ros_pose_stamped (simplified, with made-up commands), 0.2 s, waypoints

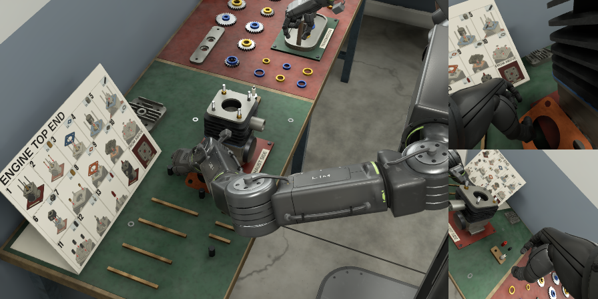R 450 -296 1072, 0 1 -100, 97 25 0, 16, tips 13 19 104, 13 60 105, 5 36 62, -8 34 55, -18 33 50. L 605 48 846, 0 -37 -93, -100 2 0, 21, tips 14 -16 91, 14 -62 92, 5 -37 62, -8 -34 56, -18 -33 50. Base. Camera 171 929 1954, 25 -64 -73, -93 -37 1
right_pose: {position: {x: 0.4496, y: -0.2958, z: 1.0722}, orientation: {x: -0.611, y: -0.791, z: -0.004, w: 0.001}}
right_gripper: {position: 0.0162}
right_thumb: {thumb_x: 0.0131, thumb_y: 0.0192, thumb_z: 0.1041}
right_index: {index_x: 0.0128, index_y: 0.0597, index_z: 0.1051}
right_middle: {middle_x: 0.0051, middle_y: 0.0363, middle_z: 0.0618}
right_ring: {ring_x: -0.0084, ring_y: 0.0341, ring_z: 0.0550}
right_little: {little_x: -0.0181, little_y: 0.0329, little_z: 0.0498}
left_pose: {position: {x: 0.6054, y: 0.0481, z: 0.8462}, orientation: {x: 0.688, y: -0.701, z: 0.133, w: 0.134}}
left_gripper: {position: 0.0207}
left_thumb: {thumb_x: 0.0135, thumb_y: -0.0162, thumb_z: 0.0908}
left_index: {index_x: 0.0136, index_y: -0.0623, index_z: 0.0916}
left_middle: {middle_x: 0.0052, middle_y: -0.0366, middle_z: 0.0620}
left_ring: {ring_x: -0.0084, ring_y: -0.0335, ring_z: 0.0556}
left_little: {little_x: -0.0183, little_y: -0.0327, little_z: 0.0505}
base: {forward: 0.0000, left: 0.0000, turn_left: 0.000}

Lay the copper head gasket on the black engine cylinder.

right_gripper: {position: 0.0164}
right_thumb: {thumb_x: 0.0130, thumb_y: 0.0194, thumb_z: 0.1040}
right_index: {index_x: 0.0128, index_y: 0.0599, index_z: 0.1050}
right_middle: {middle_x: 0.0048, middle_y: 0.0368, middle_z: 0.0616}
right_ring: {ring_x: -0.0084, ring_y: 0.0340, ring_z: 0.0550}
right_little: {little_x: -0.0179, little_y: 0.0330, little_z: 0.0499}
left_pose: {position: {x: 0.6055, y: 0.0432, z: 0.8350}, orientation: {x: 0.690, y: -0.699, z: 0.133, w: 0.133}}
left_gripper: {position: 0.0209}
left_thumb: {thumb_x: 0.0136, thumb_y: -0.0160, thumb_z: 0.0908}
left_middle: {middle_x: 0.0052, middle_y: -0.0366, middle_z: 0.0621}
left_ring: {ring_x: -0.0085, ring_y: -0.0341, ring_z: 0.0551}
left_little: {little_x: -0.0181, little_y: -0.0327, little_z: 0.0506}
base: {forward: 0.0001, left: 0.0000, turn_left: 0.000}
